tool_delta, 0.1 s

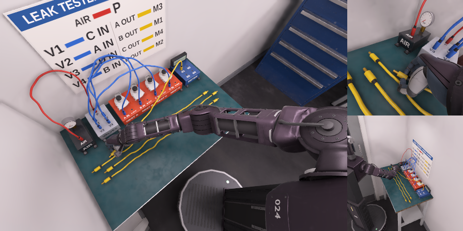R -241 726 174, -14 91 -40, -86 9 51, 5, tips 15 24 90, 15 48 92, 5 36 63, -8 34 55, -18 32 50. Base. Camera 1525, 3 89 45, 100 -4 0

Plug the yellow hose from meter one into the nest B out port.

R500500501500500500495t501513495i502489493m500500498r500500498l500501498 B500500500
